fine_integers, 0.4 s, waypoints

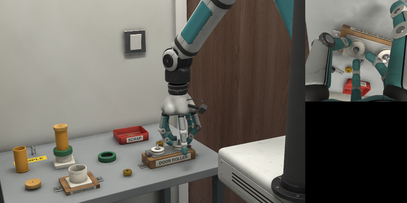R 487 160 64, 0 0 -100, 55 84 0, 41, tips 0 -28 146, 90 -29 145, 17 23 147, -16 24 146, -89 -29 145. Base. Camera -524 627 499, 90 -34 -27, -36 -93 -3
48732,15964,6361,-8965,-30091,45,4092,0,-2822,14634,9011,-2923,14478,1673,2282,14694,-1650,2368,14617,-8944,-2921,14455,0,0,0

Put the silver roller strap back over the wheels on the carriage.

53563,14339,8791,-16072,-26979,58,4971,0,-3287,14635,10884,-3508,13224,1986,2723,14702,-1900,2690,14623,-10969,-3560,13233,-18,0,0
